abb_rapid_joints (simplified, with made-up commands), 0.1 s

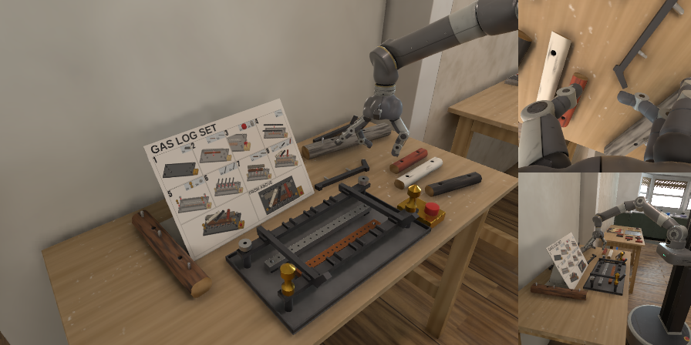R joints 49 58 34 71 -52 77 -45, 630 -321 75, -7 7 -100, 98 19 -5, 60, tips 0 -52 176, 30 124 157, 0 31 161, -30 124 157. Torso joints 756. Base. Camera 242 673 644, 57 -62 -54, -76 -65 -6
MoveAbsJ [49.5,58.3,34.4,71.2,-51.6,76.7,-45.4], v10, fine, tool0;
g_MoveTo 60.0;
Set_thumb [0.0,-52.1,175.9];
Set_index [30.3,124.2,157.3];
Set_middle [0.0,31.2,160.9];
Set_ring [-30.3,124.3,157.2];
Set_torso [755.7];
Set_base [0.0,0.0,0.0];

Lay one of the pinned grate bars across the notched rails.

MoveAbsJ [47.0,63.5,35.7,63.7,-54.5,79.9,-64.8], v300, fine, tool0;
g_MoveTo 43.3;
Set_thumb [0.0,-40.1,162.9];
Set_index [30.3,124.8,156.7];
Set_middle [0.0,24.5,160.2];
Set_ring [-30.3,124.1,157.3];
